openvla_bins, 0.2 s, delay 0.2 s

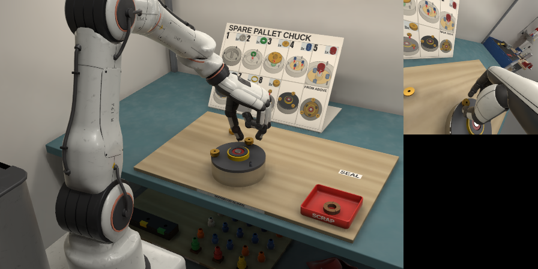R 132 -2 1373, 5 88 47, 100 -4 -4, 15, tips 21 41 177, 22 93 178, 9 62 105, -14 57 94, -30 56 84. Base. Camera 776, -6 -87 -49

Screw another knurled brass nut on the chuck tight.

128 132 130 127 120 123 16 128 131 129 128 125 128 128 128 128 128 128 128 128 128 128 128 128 128
